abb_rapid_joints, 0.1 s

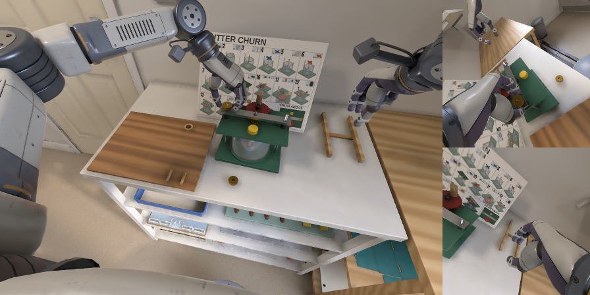R joints 132 53 -122 119 78 -67 72, 531 -221 233, 0 0 -100, 100 -8 0, 36, tips 15 22 124, 23 72 126, 6 72 125, -10 41 66, -21 39 59. L joints 99 36 -95 82 126 -69 -55, 566 94 180, 0 1 -100, 10 100 1, 30, tips 15 -24 124, 24 -70 125, 6 -69 125, -10 -42 57, -22 -41 51. Torso joints 646. Base. Head 12 51. Camera 125 17 532, 62 13 -77, 21 -98 0
T_ROB_R: MoveAbsJ [132.5,53.0,-122.3,118.9,77.7,-66.5,71.7], vmax, fine, tool0;
T_ROB_R: g_MoveTo 35.5;
T_ROB_R: Set_thumb [14.9,21.6,124.5];
T_ROB_R: Set_index [23.3,72.0,125.5];
T_ROB_R: Set_middle [5.9,72.2,125.4];
T_ROB_R: Set_ring [-9.7,40.5,65.9];
T_ROB_R: Set_little [-21.1,39.0,59.3];
T_ROB_L: MoveAbsJ [98.5,35.9,-94.6,81.9,125.7,-68.9,-54.9], vmax, fine, tool0;
T_ROB_L: g_MoveTo 30.0;
T_ROB_L: Set_thumb [14.5,-24.4,124.4];
T_ROB_L: Set_index [23.7,-69.7,125.3];
T_ROB_L: Set_middle [6.2,-69.1,124.9];
T_ROB_L: Set_ring [-9.7,-42.2,56.8];
T_ROB_L: Set_little [-22.0,-41.1,51.3];
Set_torso [645.9];
Set_base [0.0,0.0,0.0];
Set_head [11.9,50.6];

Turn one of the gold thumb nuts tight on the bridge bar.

T_ROB_R: MoveAbsJ [132.6,53.0,-122.3,118.9,77.9,-66.7,71.6], vmax, fine, tool0;
T_ROB_R: g_MoveTo 36.0;
T_ROB_R: Set_thumb [15.0,21.7,124.5];
T_ROB_R: Set_index [23.3,72.1,125.5];
T_ROB_R: Set_middle [5.9,72.3,125.4];
T_ROB_R: Set_ring [-9.7,40.6,66.0];
T_ROB_R: Set_little [-20.9,39.1,58.6];
T_ROB_L: MoveAbsJ [106.8,41.1,-104.8,95.1,115.3,-50.4,-22.1], vmax, fine, tool0;
T_ROB_L: g_MoveTo 31.3;
T_ROB_L: Set_thumb [15.2,-23.8,124.4];
T_ROB_L: Set_index [23.6,-70.3,125.5];
T_ROB_L: Set_middle [6.2,-69.3,125.2];
T_ROB_L: Set_ring [-9.7,-41.1,61.4];
T_ROB_L: Set_little [-21.5,-40.2,55.5];
Set_torso [644.5];
Set_base [0.0,-0.2,0.0];
